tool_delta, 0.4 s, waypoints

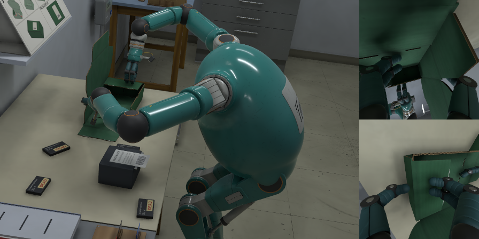R -106 904 2002, -7 93 -36, -14 -37 -92, 35, tips 0 -26 130, 12 26 131, -12 26 131. L -211 934 1806, -13 60 79, -96 -29 7, 72, tips 0 45 146, 12 -44 146, -12 -44 147. Base. Camera 972, 5 46 88, 99 -11 0

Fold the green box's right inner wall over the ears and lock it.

R497492520525485497502t500500500i500502501m500502502 L511498507498501502503t500498500i500490502m500500500 B500500500
